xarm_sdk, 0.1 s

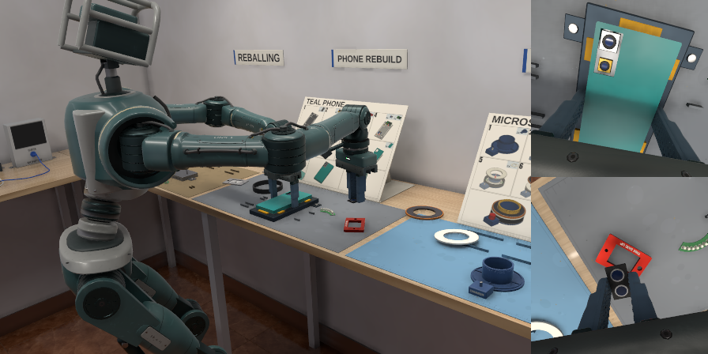R 566 -245 910, 0 1 -100, -14 99 1, 23. L 456 -16 848, 0 1 -100, 36 -93 0, 77. Base. Camera -76 -1322 1380, 33 89 -31, 93 -37 -8
right.set_servo_cartesian([566.0, -244.9, 909.6, 179.6, 0.0, -171.7])
right.set_gripper_position(176)
left.set_servo_cartesian([456.1, -16.1, 848.2, -179.8, -0.3, 21.0])
left.set_gripper_position(592)
base.move(0.0, 0.0, 0.0)

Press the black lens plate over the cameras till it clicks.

right.set_servo_cartesian([567.3, -245.1, 909.2, 179.6, -0.1, -171.7])
right.set_gripper_position(0)
left.set_servo_cartesian([454.9, -14.8, 839.2, -178.8, 0.1, 21.0])
left.set_gripper_position(514)
